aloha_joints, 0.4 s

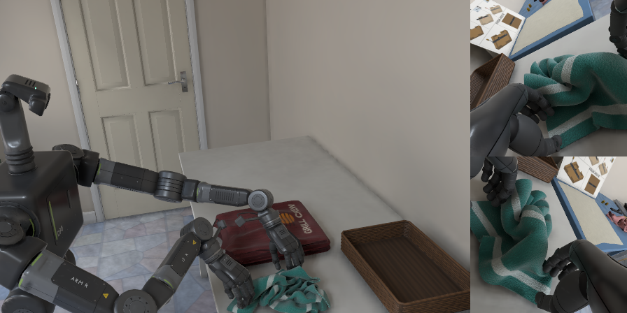R joints 57 10 -69 87 15 -102 90, 527 -30 837, 2 -1 -100, 87 -49 3, 32, tips 15 23 124, 21 70 126, 4 71 126, -12 71 121, -27 73 109. L joints 67 11 -54 38 76 -57 -41, 666 87 833, 1 -3 -100, -61 79 -3, 32, tips 15 -24 124, 21 -70 125, 4 -70 125, -13 -71 122, -28 -73 109. Torso joints 296. Base. Camera 556 -1021 1667, -1 93 -38, 100 -2 -7
[1.175, 0.195, -0.941, 0.665, 1.322, -0.987, -0.709, 0.33, 0.015, -0.024, 0.124, 0.021, -0.070, 0.125, 0.004, -0.070, 0.125, -0.013, -0.071, 0.122, -0.028, -0.073, 0.109, 0.994, 0.170, -1.213, 1.511, 0.258, -1.772, 1.564, 0.33, 0.015, 0.023, 0.124, 0.021, 0.070, 0.126, 0.004, 0.071, 0.126, -0.012, 0.071, 0.121, -0.027, 0.073, 0.109, 0.296, 0.000, 0.000, 0.000]

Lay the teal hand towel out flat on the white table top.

[1.171, 0.177, -0.938, 0.623, 1.325, -0.977, -0.747, 0.34, 0.015, -0.024, 0.124, 0.021, -0.069, 0.125, 0.004, -0.070, 0.125, -0.013, -0.071, 0.122, -0.028, -0.073, 0.109, 0.976, 0.162, -1.221, 1.481, 0.241, -1.747, 1.576, 0.33, 0.015, 0.024, 0.125, 0.021, 0.070, 0.126, 0.004, 0.071, 0.126, -0.012, 0.071, 0.121, -0.027, 0.074, 0.109, 0.296, 0.000, 0.000, 0.000]
